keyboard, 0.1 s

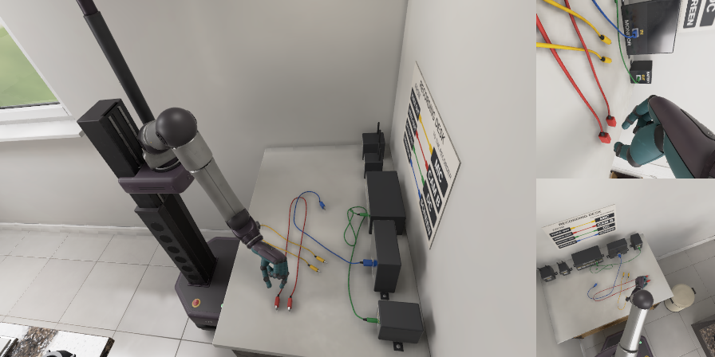R -130 852 436, -8 69 -72, 98 -7 -18, 13, tips 15 27 124, 15 66 125, 7 44 75, -10 40 66, -22 39 59. Base. Camera 911, -12 68 73, 98 18 0

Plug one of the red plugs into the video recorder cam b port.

> a1 f7 s6
